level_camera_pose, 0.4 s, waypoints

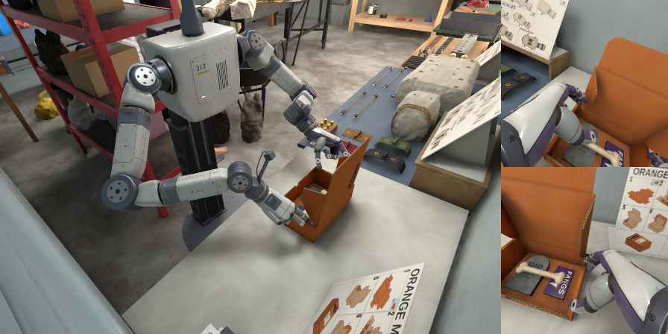R 92 684 577, 34 86 38, 70 4 -72, 73, tips 18 1 124, 25 92 125, 6 87 125, -10 40 62, -21 39 56. L 240 618 717, -1 64 -77, -100 0 1, 62, tips 15 -8 124, 23 -84 125, 6 -86 125, -10 -40 67, -22 -39 60. Base. Camera 1555, -3 65 76, 100 5 0
R523671394534586538570504428073t500500500i500500500m500500500r500500500l500500500 L560654429499564423400500501062t500500500i500500500m500500500r500500500l500500500 B500500500

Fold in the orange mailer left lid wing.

R523674394533587537569504428059t496503501i499497500m500503500r500501498l500500498 L560655414522564427404500471062i501500500
